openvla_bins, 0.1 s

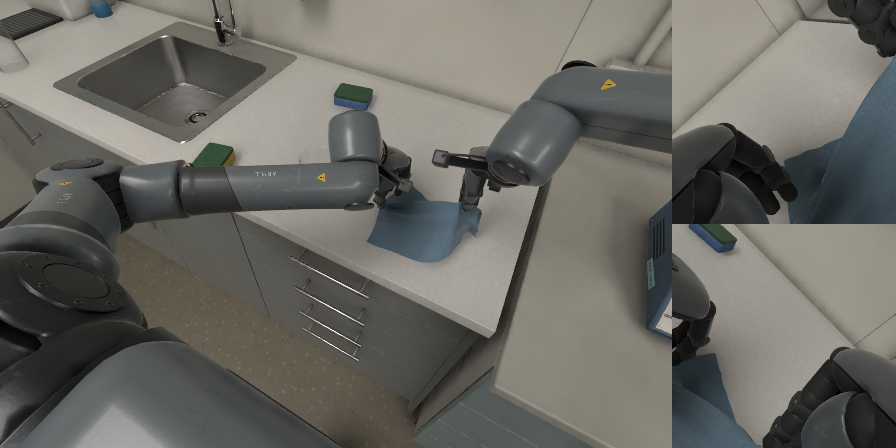R 228 -43 603, 0 63 77, 29 -74 61, 0, tips 15 37 125, 24 47 124, 6 47 125, -14 43 56. L 104 -58 694, 1 61 79, -60 63 -49, 32, tips 17 -23 123, 26 -71 125, 6 -71 124, -13 -40 66. Camera 555, 0 -62 -79

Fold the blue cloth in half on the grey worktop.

128 127 128 128 128 128 0 128 128 128 128 128 128 128 128 128 128 128 128 128 128 128 128 128 128 86 128 128 128 128 128 128 128 128 128 128 128 128
